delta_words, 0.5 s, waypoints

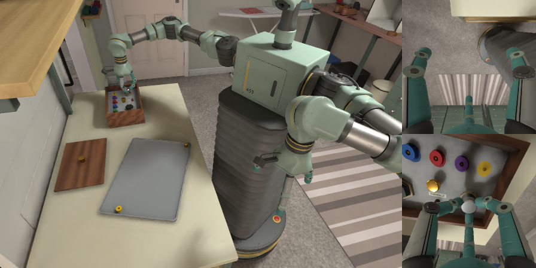R -383 668 1119, 0 100 0, 3 0 100, 27, tips 0 -22 146, 18 11 146, -18 11 146. L 233 524 391, 0 100 0, -69 0 72, 142, tips 0 82 147, 71 -41 147, -71 -41 147. Base. Camera 764, 2 66 75, 100 -3 0

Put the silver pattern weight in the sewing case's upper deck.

R down 3 tipaway 0 close 15t500514494i485491492m517488490 L right 0 tipaway 0 B500500500
